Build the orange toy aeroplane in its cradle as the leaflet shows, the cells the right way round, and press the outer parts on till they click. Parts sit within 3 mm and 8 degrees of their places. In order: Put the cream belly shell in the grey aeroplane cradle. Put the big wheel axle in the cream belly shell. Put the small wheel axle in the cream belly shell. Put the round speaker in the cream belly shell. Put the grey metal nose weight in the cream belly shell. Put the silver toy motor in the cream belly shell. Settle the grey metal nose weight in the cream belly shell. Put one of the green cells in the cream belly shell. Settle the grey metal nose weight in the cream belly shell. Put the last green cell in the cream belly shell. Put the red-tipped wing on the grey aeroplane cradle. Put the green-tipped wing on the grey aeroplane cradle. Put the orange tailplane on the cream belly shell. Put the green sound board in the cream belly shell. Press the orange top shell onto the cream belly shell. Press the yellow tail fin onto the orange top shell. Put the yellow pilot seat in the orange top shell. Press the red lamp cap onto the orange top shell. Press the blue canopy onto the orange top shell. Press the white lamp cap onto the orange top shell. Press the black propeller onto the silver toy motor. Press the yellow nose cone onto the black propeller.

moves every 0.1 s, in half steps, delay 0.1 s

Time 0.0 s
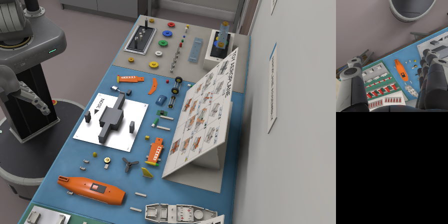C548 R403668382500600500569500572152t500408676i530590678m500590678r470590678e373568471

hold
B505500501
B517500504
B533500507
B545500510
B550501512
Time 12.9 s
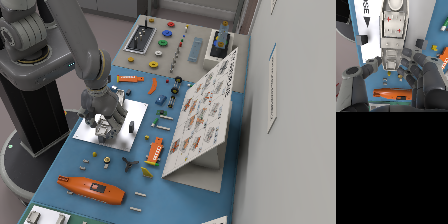C548 R459709413501600504598499478049t500462676i530535678m500534678r470527678e409569459

R501504503497500501500
R499504502497500501500
hold
hold
Rt500515497i500496500m500493499r500496500
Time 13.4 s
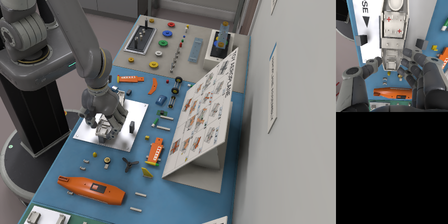C548 R460709413502600501598499478049t500462676i530535677m500534678r470527678e409568459

Rt500500504i500513504m500507503r500521505
Rt500473507i500554500m500532505r500557502
Rt500455503i500573489m500543502r500588483
Rt500452498i500567481m500546497r500571480
Ri500547481r500545477
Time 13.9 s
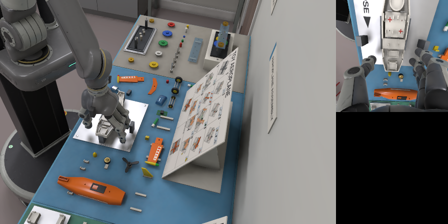C548 R458710414501600502598500479110t500435682i530573682m500568683r470593677e409569459

Rt500481494i500544480m500516496r500518487
Rt500493497i500546476r500510492
R518496498t500494498i500551471
R521490497t500505499i500549470m500492500
R521476497t500510499i500546472m500488500
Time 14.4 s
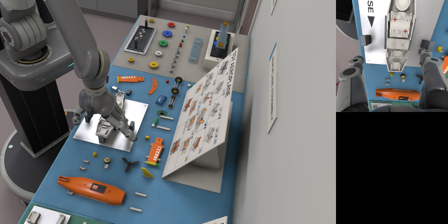C548 R457710414499600502598501480152t500409677i530580684m500590678r470624657e409569459

R524464499498502496500i500545473
R528456501499498494500t500509499m500490499
R542462513501490496500t500508499m500490499
R545482537503482499500t500507500m500489500
R558492557503468502500t500507500m500488500
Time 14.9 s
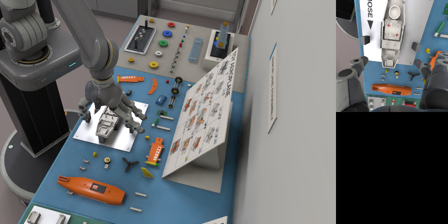C548 R464702418499600502599502489121t500425676i530622660m500569678r470624657e407567462

R576496571505456503500t500507500m500488500
R583498578507450504500t500507500m500488500
R583498578508446505500t500508500m500495500
R583500578510444507500t500508499m500495500
R583504578511442505500t500509500m500496500
